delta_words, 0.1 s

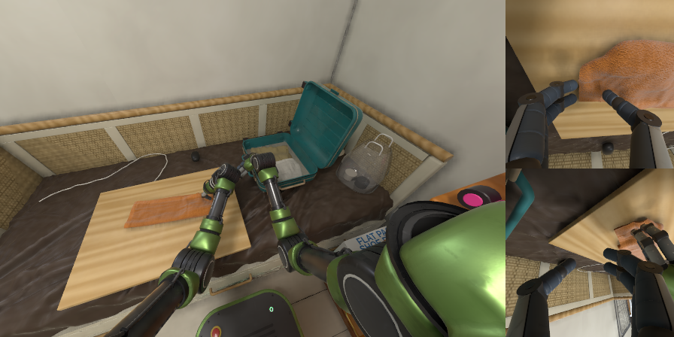R -80 646 599, -65 74 16, -27 -3 -96, 40, tips 0 -29 145, 12 28 147, -12 28 147. L -191 724 490, -11 98 19, -98 -7 -19, 36, tips 0 27 145, 12 -26 147, -12 -26 147. Base. Head -18 46. Camera 793, 0 72 69, 100 0 0

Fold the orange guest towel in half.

R right 0 cw 1 close 1t500501500i500499500m500500500 L left 3 up 10 tipaway 1 tipright 1 open 1t500500500i500500500m500500500 B500500500
